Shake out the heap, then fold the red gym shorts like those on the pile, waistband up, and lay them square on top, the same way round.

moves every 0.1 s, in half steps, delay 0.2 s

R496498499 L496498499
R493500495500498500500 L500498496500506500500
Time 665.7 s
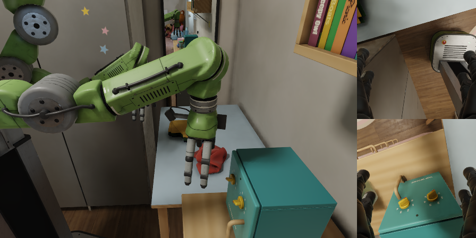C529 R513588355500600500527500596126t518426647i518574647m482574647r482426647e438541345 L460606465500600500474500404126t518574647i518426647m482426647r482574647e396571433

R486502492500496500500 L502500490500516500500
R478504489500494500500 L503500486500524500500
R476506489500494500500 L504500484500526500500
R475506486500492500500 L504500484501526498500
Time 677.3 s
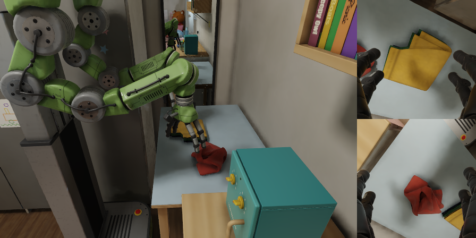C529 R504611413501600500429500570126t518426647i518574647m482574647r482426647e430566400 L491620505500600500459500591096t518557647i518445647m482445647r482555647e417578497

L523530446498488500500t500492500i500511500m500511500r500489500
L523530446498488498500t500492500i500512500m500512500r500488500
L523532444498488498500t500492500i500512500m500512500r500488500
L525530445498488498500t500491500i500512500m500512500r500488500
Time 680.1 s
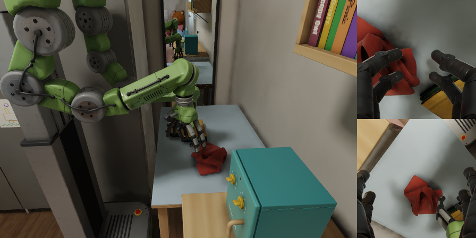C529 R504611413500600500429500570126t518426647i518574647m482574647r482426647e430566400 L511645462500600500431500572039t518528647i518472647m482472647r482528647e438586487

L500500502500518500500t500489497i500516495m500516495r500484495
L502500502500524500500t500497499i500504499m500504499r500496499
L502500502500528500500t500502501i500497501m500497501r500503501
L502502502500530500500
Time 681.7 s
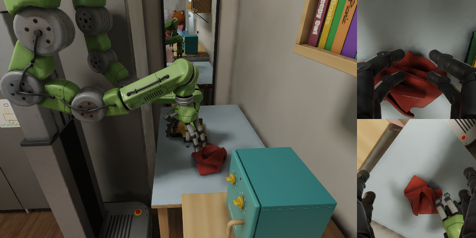C529 R504611413500600500429500570126t518426647i518574647m482574647r482426647e430566400 L514651464499600501512499599032t518525647i518476646m482476646r482524646e441585487

L502516502500532500500
L502520504500532500500
L502522504498528500500
L502524502498526500500
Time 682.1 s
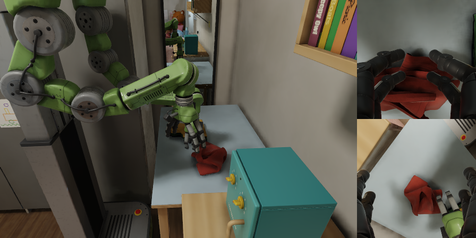C529 R504611413500600500429500570126t518426647i518574647m482574647r482426647e430566400 L515655465499600501535500594032t518525647i518476646m482476646r482524646e441585487

L500522502500522498500
L498514502500514498500
hold
L498500500500500500500
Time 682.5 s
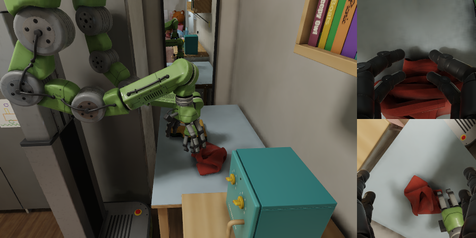C529 R504611413500600500429500570126t518426647i518574647m482574647r482426647e430566400 L515659465500600500549500587032t518525647i518476646m482476646r482524646e442585487

hold
hold
hold
L500502500
L500506500
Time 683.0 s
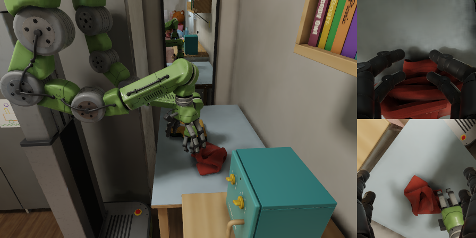C529 R504611413500600500429500570126t518426647i518574647m482574647r482426647e430566400 L515660465500600500549500587032t518525647i518476646m482476646r482524646e442585487

L498508502
L498508502
L498508500
L500508500
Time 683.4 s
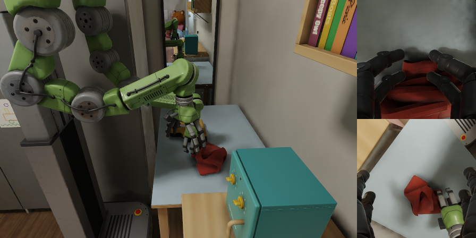C529 R504611413500600500429500570126t518426647i518574647m482574647r482426647e430566400 L515662465500600500549500587032t518525647i518476646m482476646r482524646e442585487

L500508500
L498508502
L496510500
L498510500
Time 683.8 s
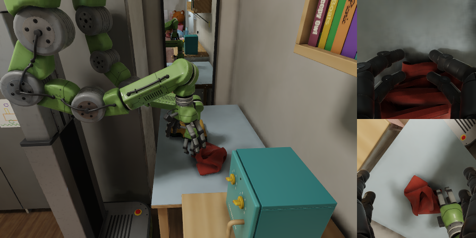C529 R504611413500600500429500570126t518426647i518574647m482574647r482426647e430566400 L515663465500600500549500587032t518525647i518476646m482476646r482524646e443586487

L498508500
L500506500
L498508500
L500508500
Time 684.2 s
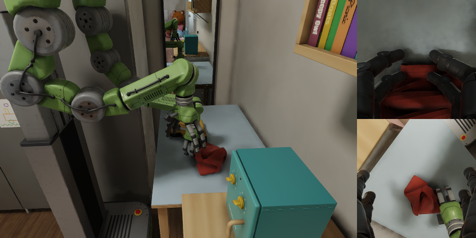C529 R504611413500600500429500570126t518426647i518574647m482574647r482426647e430566400 L515665465500600500549500587032t518525647i518476646m482476646r482524646e443586487

L498510502
L498510502
L496512502
L498498502m500499501
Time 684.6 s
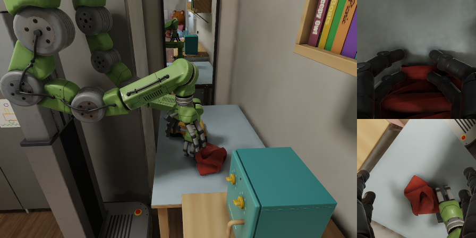C529 R504610413501600500429500570126t518426647i518574647m482574647r482426647e430566400 L516667465500600500549500587032t518525647i518476646m482476646r482524646e444586487

Lr500501501
hold
hold
hold
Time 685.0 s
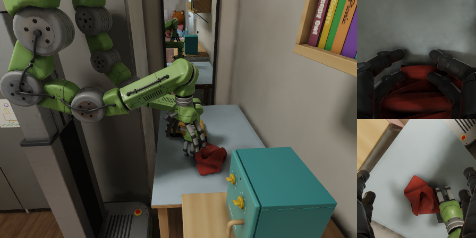C529 R504611413500600500429500570126t518426647i518574647m482574647r482426647e430566401 L516666465500600500549500587032t518525647i518476646m482476646r482524647e444586487

hold
hold
Lm500499501
hold
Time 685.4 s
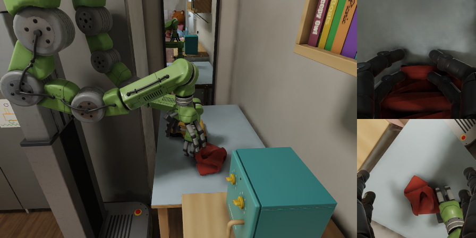C529 R504611413501600500429500570126t518426647i518574647m482574647r482426647e430566400 L516666465500600500549500587032t518525647i518476646m482476647r482525647e444586487

L496502502
L496504502r500500499
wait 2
L498506502
hold
Lt500499500i500501500m500501500
Lt500495499i500507498m500507498r500494499
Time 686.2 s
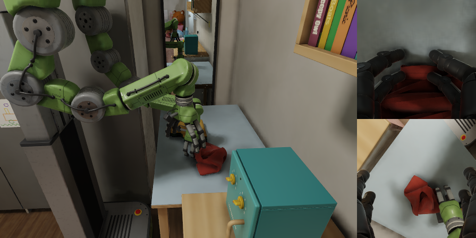C529 R504610413501600500429500570126t518426647i518574647m482574647r482426647e430566400 L516666465500600500549500587032t518525647i518476646m482476647r482524646e444586487

Lt500498500i500501500m500502500r500500501
Lt500497499i500504499m500504499r500497499
Lt500492497i500511497m500511497r500489497
L496504502t500499500i500500501m500501501r500498501
Lt500496499i500506499m500506499r500493499
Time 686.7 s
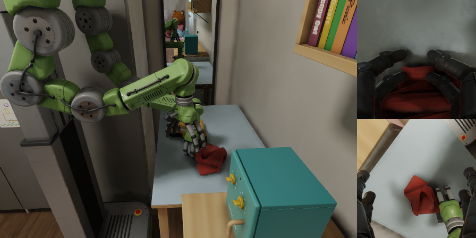C529 R504611413500600500429500570126t518426647i518574647m482574647r482426647e430566400 L516667465500600500549500587025t518521646i518480646m482479645r482522646e444586487

L498504502t500504502i500494502m500495503r500503502
Li500498501m500497502r500502501
Lt500499500i500503500m500502500r500497500
L498506500t500500501i500500501m500498502r500501502
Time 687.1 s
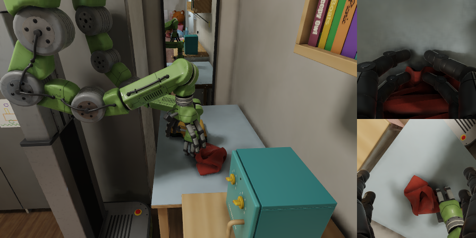C529 R504610413501600500429500570126t518426647i518574647m482574647r482426647e430566400 L515667465500600500549500587019t518519646i518483646m482484645r482517645e444586487

Lt500497499i500504499m500502500r500497500
Lt500488496i500516494m500516495r500484494
Lt500499500i500502500m500499501r500499500
Lt500493498i500510496m500509497r500490497
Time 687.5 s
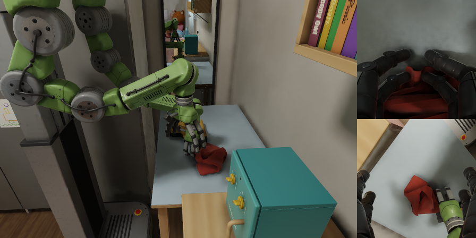C529 R504611413501600500429500570126t518426647i518574647m482574647r482426647e430566400 L515667465500600500549500587011t518515645i518488645m482487644r482513645e444586487

Lt500505503i500491504m500492504r500507504
L496504502t500503501i500496502m500494503r500505502
Lt500499500i500501501m500501501r500498500
Lt500489496i500517493m500514495r500486495
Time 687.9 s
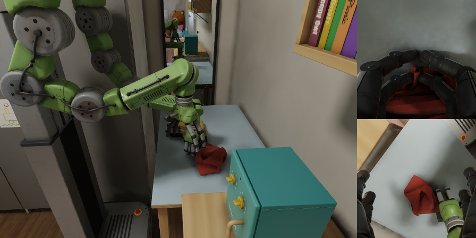C529 R504611413501600500429500570126t518426647i518574647m482574647r482426647e430566400 L516667465500600500549500587010t518514646i518488646m482489644r482512645e444586487

Lt500477489i500532481m500529484r500470483
L498506502t500471481i500539469m500539471r500460470
Lt500504503i500494504m500494503r500505503
Lt500502503i500496505
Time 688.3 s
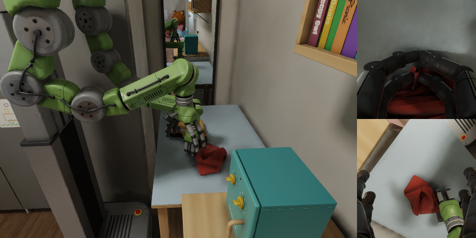C529 R504611413501600500429500570126t518426647i518574647m482574647r482426647e430566400 L516667465500600500549500587000t518507643i518498642m482492643r482509643e444586487

Li500497504
Lt500497501i500501502
Lt500496500i500504500
L496506502t500495500
L496506502t500494500i500505500
L496506502
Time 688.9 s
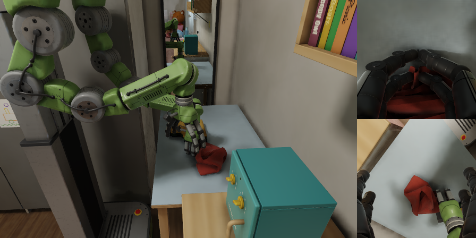C529 R504611413501600500429500570126t518426647i518574647m482574647r482426647e430566401 L516667465500600500549500587000t518508647i518495647m482489645r482511646e444586487

L496504502t500493499
Lt500486493i500519490m500515494r500484493
Lt500473484i500536475m500532482r500466481
Lt500464473i500548458m500543468r500456467
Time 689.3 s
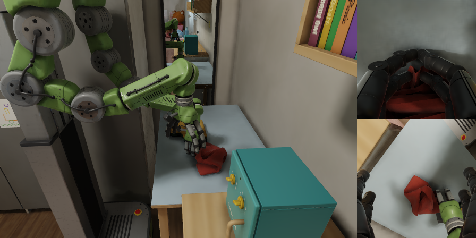C529 R504611413501600500429500570126t518426647i518574647m482574647r482426647e430566400 L516666465500600501549500587000t519506648i518495648m482489645r482511646e444586487

L496504502
Li500547459m500540470
Lt500466475m500540470
hold
hold
L496506502
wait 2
L498482502500508500500
L498464504500516500500
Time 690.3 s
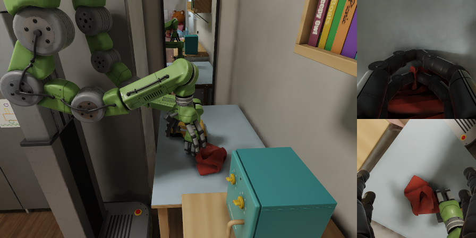C529 R504610413501600500429500570126t518426647i518574647m482574647r482426647e430566400 L516667465500600500549500587000t519504647i518496647m482492644r482508645e444586487

L502450504498522498500
L500448504498522500500
L502448504500522500500
L502450502500524500500
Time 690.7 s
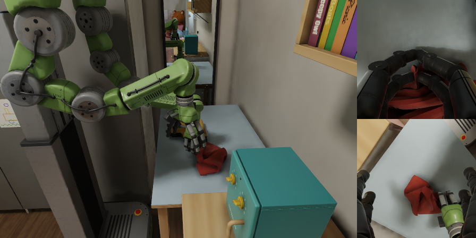C529 R504611413500600500429500570126t518426647i518574647m482574647r482426647e430566400 L516660465500600500559500581000t519504647i518495647m482492644r482508645e442585488

L502452502500526500500
L502454504500526500500
L503454504502526500500
L503456504502528502500
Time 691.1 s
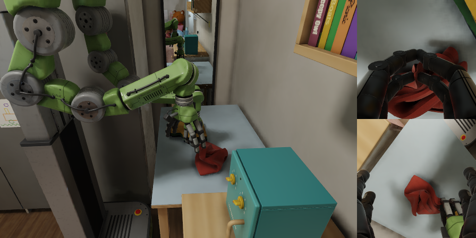C529 R504611413500600500429500570126t518426647i518574647m482574647r482426647e430566400 L516650466500600500572500570000t519504647i518495647m482492644r482508645e441583488

L504458502502530502500
L505458505502532502500
L507460505502534500500
L509460505504536500500
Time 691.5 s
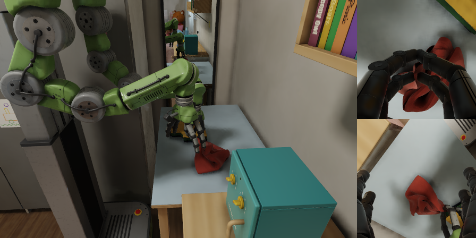C529 R504611413500600500429500570126t518426647i518574647m482574647r482426647e430566400 L517641467500600500584500554000t519504647i518495647m482492644r482508645e443580488

L509462505504538502500
L509460505506538503500
L509462505506538503500
L512462503506538501500
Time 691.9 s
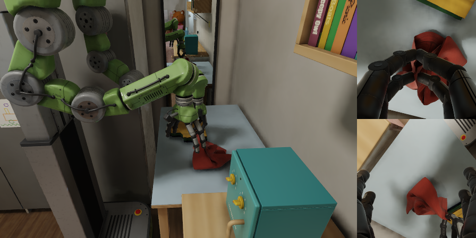C529 R504611413500600500429500570126t518426647i518574647m482574647r482426647e430566400 L519633468499600503595500530000t519504647i518495647m482492644r482508645e446577487

L512462503506538501500
L511462505506538501500
L513462506508540499500
L512462503508540499500
